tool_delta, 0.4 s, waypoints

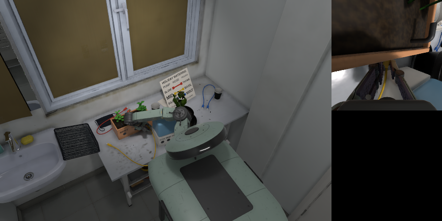R -126 1352 1219, 44 80 41, 69 -59 42, 16. Base. Camera 1404, 0 70 72, 100 0 0

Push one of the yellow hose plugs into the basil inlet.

R502499499501500499484 B500500500
